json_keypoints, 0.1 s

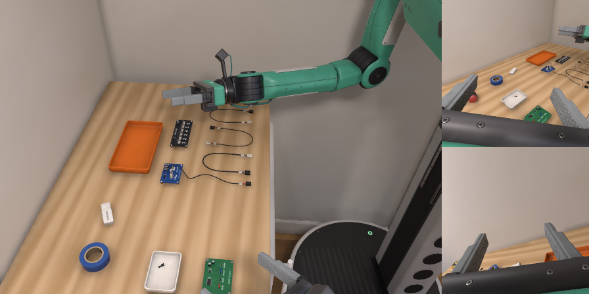R 669 -52 1098, 95 30 9, 31 -87 -39, 85. L 538 451 1123, 65 -74 -17, -76 -61 -23, 110. Camera 574 750 1665, -2 -74 -68, -100 3 0
{"right": {"points": [555.1, -88.1, 1087.0, 652.5, -6.3, 1118.0, 685.4, -97.3, 1077.3]}, "left": {"points": [460.5, 540.1, 1144.2, 489.2, 411.6, 1108.4, 587.7, 491.0, 1138.2]}}

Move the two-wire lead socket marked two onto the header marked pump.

{"right": {"points": [548.9, -51.4, 1077.1, 657.3, 19.2, 1093.3, 675.5, -73.4, 1054.8]}, "left": {"points": [460.6, 540.0, 1144.4, 489.3, 411.6, 1108.4, 587.8, 490.9, 1138.4]}}
